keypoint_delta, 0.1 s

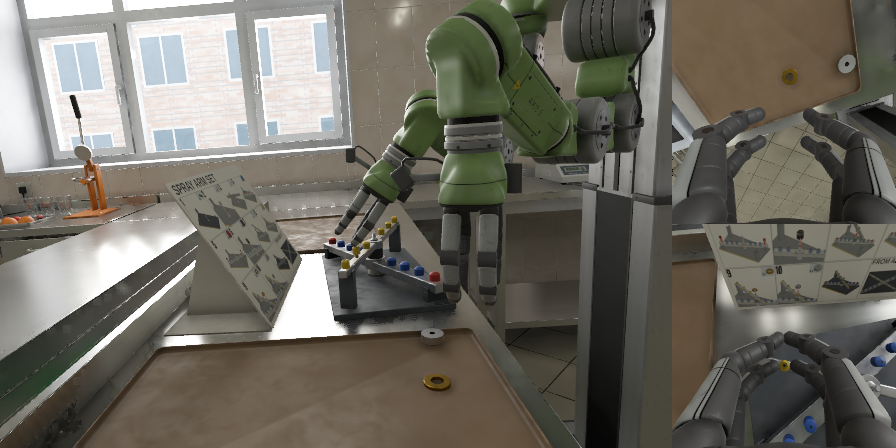R 11 187 820, -60 80 6, 10 0 99, 0, tips 18 -6 147, 18 7 148, -18 14 146, -18 -14 147. L 145 180 485, 0 100 0, 39 0 92, 41, tips 19 28 146, 18 -29 146, -18 -29 146, -18 29 146. Base. Camera 327, -1 20 98, 100 7 0

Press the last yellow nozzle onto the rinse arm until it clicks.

R500501500t500502499i500497498m500496500r500505500 L500500500502500504498500496t500500500i500500500m500500500r500500500 B500500500
